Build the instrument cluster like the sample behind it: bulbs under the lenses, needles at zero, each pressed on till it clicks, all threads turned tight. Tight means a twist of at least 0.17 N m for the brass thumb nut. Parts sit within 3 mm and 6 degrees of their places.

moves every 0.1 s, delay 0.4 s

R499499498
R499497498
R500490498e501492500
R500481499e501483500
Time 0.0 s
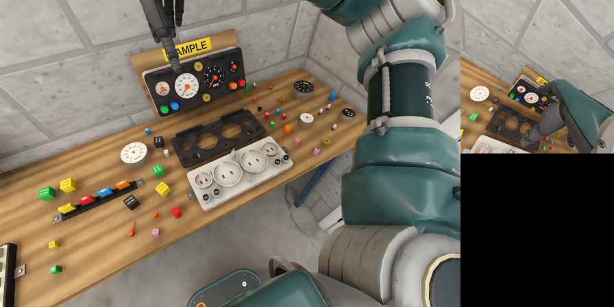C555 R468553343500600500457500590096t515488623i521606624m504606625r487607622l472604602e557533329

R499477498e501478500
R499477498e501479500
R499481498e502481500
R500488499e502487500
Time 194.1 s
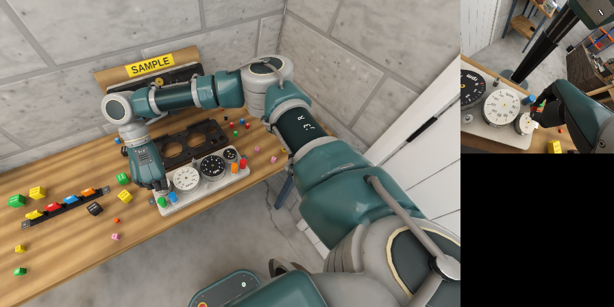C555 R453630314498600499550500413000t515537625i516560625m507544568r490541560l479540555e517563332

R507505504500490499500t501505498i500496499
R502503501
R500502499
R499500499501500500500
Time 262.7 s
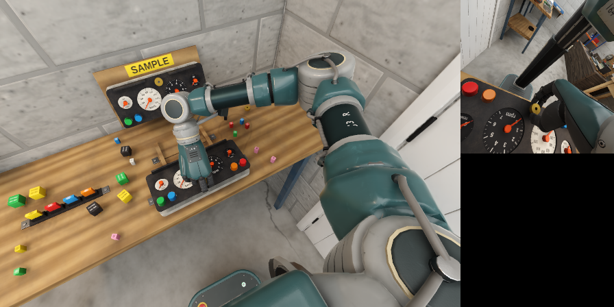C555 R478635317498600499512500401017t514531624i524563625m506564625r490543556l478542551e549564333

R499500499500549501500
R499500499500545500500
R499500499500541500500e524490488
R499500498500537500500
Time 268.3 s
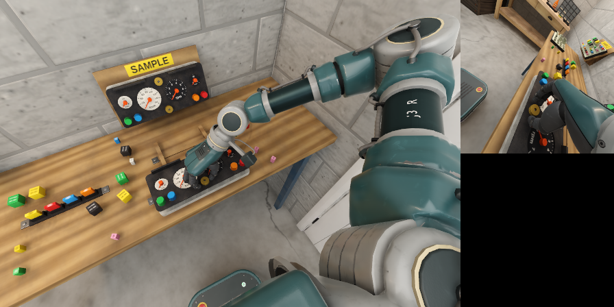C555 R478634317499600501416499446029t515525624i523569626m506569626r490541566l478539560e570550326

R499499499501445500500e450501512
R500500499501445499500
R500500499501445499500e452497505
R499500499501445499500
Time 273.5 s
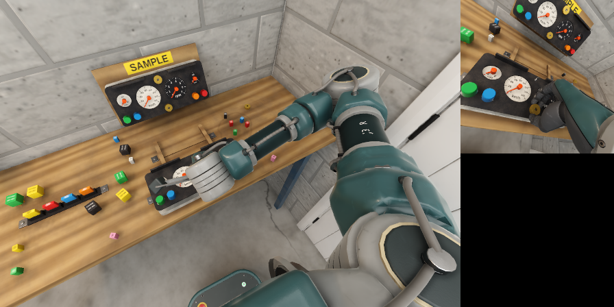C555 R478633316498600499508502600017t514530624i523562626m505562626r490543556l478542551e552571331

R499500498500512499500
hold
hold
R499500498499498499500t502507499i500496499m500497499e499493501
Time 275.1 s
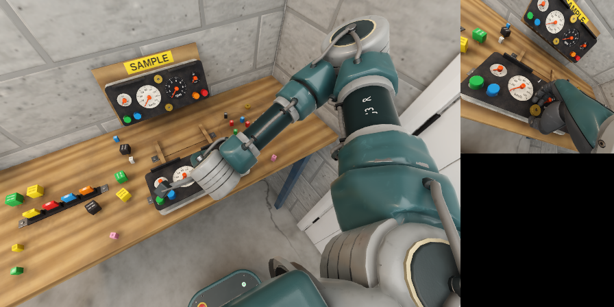C555 R478633316500600500446501584029t514525624i523569625m506569625r490541561l478540554e558548331

R499498501500477501500r500500502l500500501
R500499500499484500500r500500502e494482499
R500500500500486500500e496491499
R500500499500486500500r500499501
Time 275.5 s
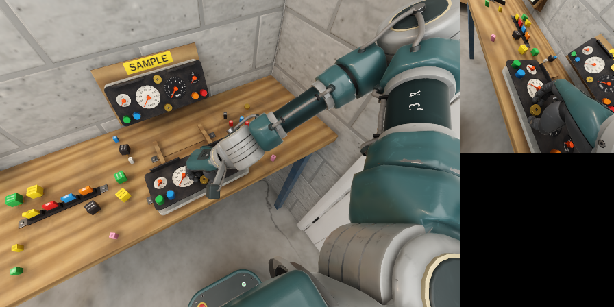C555 R478633316499600501404499527029t514525624i523569625m506569625r490541563l479539559e569538325

R500500499500485499500r500499501
R499499499500485500500
R499500498500485500500
R500500499500486500500e502506501
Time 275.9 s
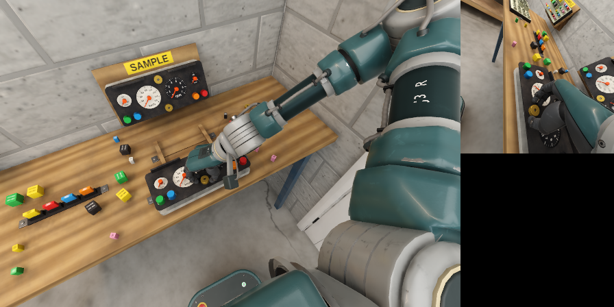C555 R479632316499600500400499504029t514525624i523568625m506569625r490541565l479539559e567533325

R499500498500486500500
R500500497500485500500
R500500498500485500500e515530499
R500500498500485500500
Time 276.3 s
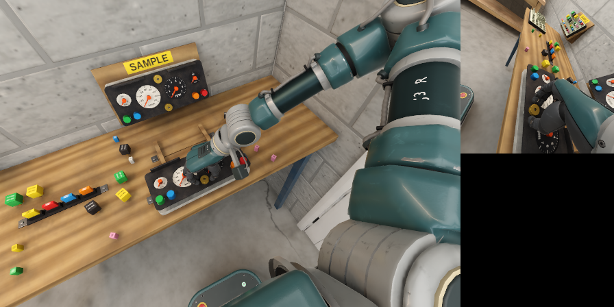C555 R478632317499600500402499480029t514525624i523568625m506569625r490540566l479539559e566533325

R500500498501486500500e506522500
R499500499501483500500
R500501499500469500500e491523506
R499500499500454500500
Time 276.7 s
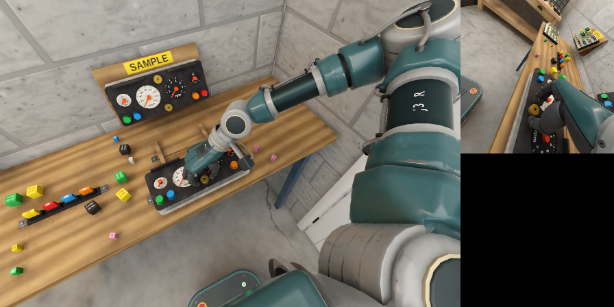C555 R478632317499600500408499462029t514525624i523568625m506569625r490540566l479539559e571543325

R499500499500447500500
R499500499500445500500e456508515
R499499499500444500500
R499499499501445500500e451501510
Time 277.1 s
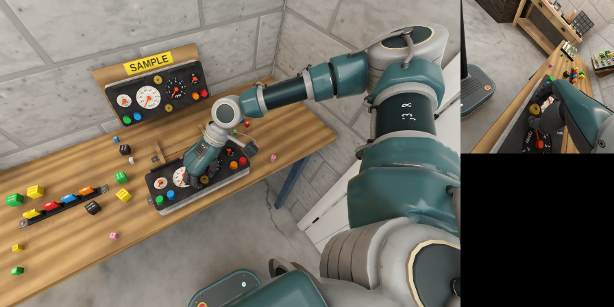C555 R478633317499600500434499425029t514525624i523568625m506569625r490540566l479539559e566552328

R499500499501445500500
R500500499501445499500e454495504
R500500499501445499500
R499500500502447500500e464493500
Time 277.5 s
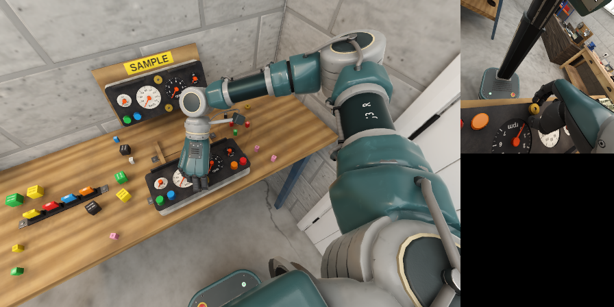C555 R478633317497600499510499401029t514525624i523568625m506569625r490540566l479539559e548555333

R499500499501457500500e471489498
R500500499501469499500
R501499499501483499500e488493498
R500498499
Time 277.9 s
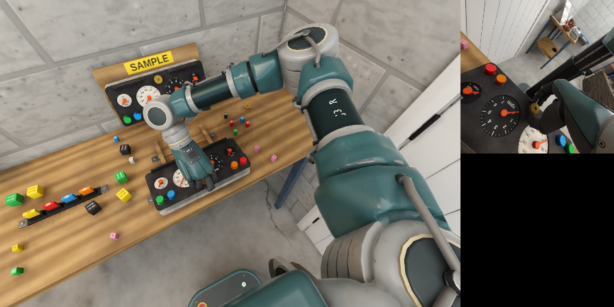C555 R478634316498600498580501439029t514525624i523568625m506569625r490540566l479539559e531554334

hold
R499500499
Rt501503500i500498500m500497500
R499500499500501500500t501505500i500496500m500495500
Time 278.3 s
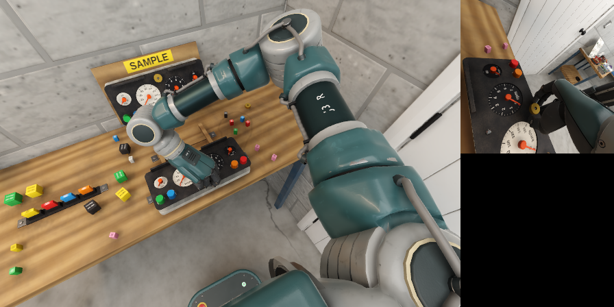C555 R478632316499600498594500466029t514525624i523568625m506569625r490540566l479539559e525548334

R500500499m500495500
R500500499501502500500t500504500i500501500m500498500
R500500499501503500500t500499500i501500500
R499500499500504500500t500503499i500498500m500497499r500500499
R500500499500504500500t500504499r500500497l501500498
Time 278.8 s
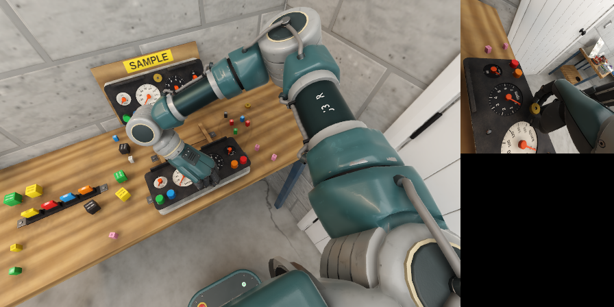C555 R478632317499600498594500465023t515529624i524566625m506566626r490540566l479539559e525548334

R500500499500505500500
R500500499501510500500t501505499i499497499m500496499r500500497l501500497
R500500499501525500500t501507498i499497499m500495498r500500497
R500500499500540500500i500496499r500500497l500500498e523504501
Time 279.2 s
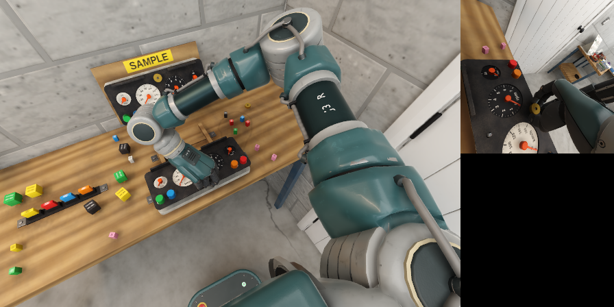C555 R478632317499600499592500460020t515530624i524566625m506565626r490540565l479539559e526548334

R500500500500550500500t501507498r500500497l500500498
R500499499500554500500t501508498r500500497l500501498e540505500
R500500499500556501500t502509498i499496499m500494498r500501497l501501498
R500501499500557501500t502510498i499495499l500501498e549501493
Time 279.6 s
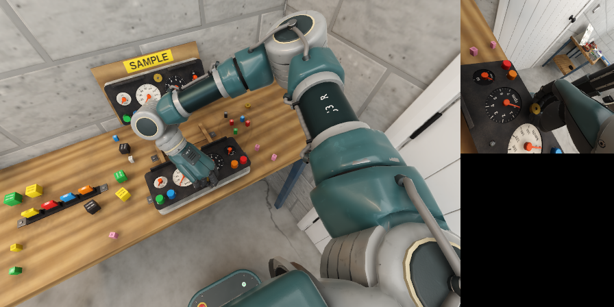C555 R478632317499600500577501437018t515531624i523564625m506564625r490540561l479539556e532549334

R500500498500557500500t502510497m499493497l500501498
R500499498501557500500m499493498r499501499e549496487
R500500498501557500500t502511497l500501499
R500500498500554501500m500494498r500501499e539488484
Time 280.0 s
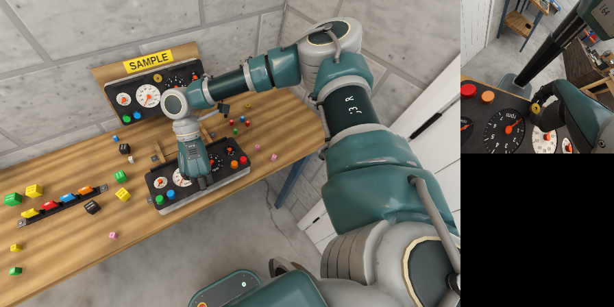C555 R478632317499600500506500400017t515532624i524564625m507564625r490540558l479540553e550551333

R499499498500542501500
R499499498500529501500
R499500498500523500500t501509498m500496499r500502499
R499500498501522500500t501508498i499497499e497478498
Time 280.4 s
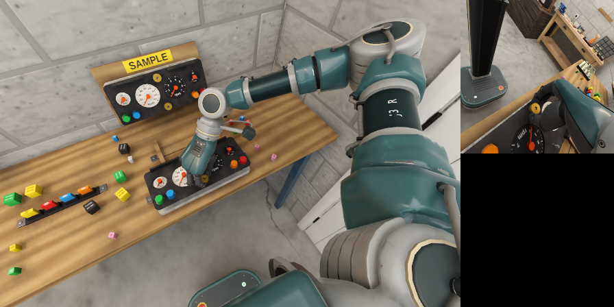C555 R478632317500600501429501430017t515532624i524564625m506563625r490541557l478541551e568548327

R499500498501521500500m500497499e495477499
R499500498500521500500e504494497
R499500498499521500500e512512496
R499500498500521500500t501511497i499497499m500496499
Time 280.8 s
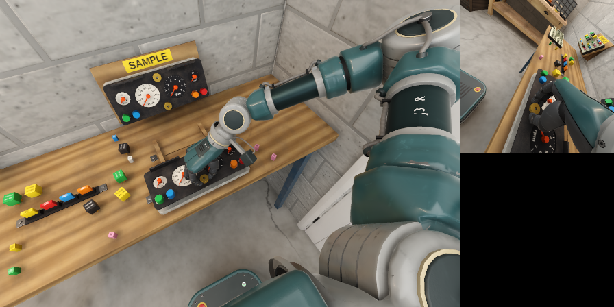C555 R478632317499600501404500471018t515531624i524564625m506563625r490543556l478542551e571540325

R499500498500521499500t502512497i499496499m500495498
R499500499500521499500t502512496
R499500499501523499500
R499500498501533499500
